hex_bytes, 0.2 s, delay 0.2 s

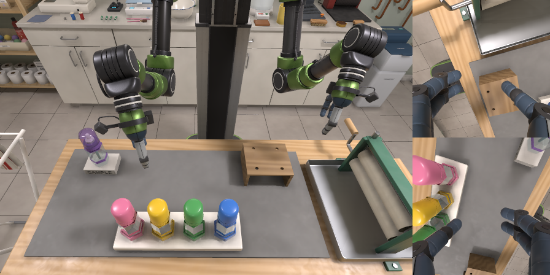R -165 499 383, -1 100 -2, -37 1 93, 58, tips 0 -38 145, 12 37 146, -12 37 146. L 384 501 514, -1 100 0, -37 -1 -93, 60, tips 0 40 146, 12 -38 146, -12 -38 147. Base. Camera 734, 1 75 66, 100 -2 0

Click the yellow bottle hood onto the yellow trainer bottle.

7FB7FB80080080080089780080080080080080080080080080480380280080080086C800800800800800800800800800800800800
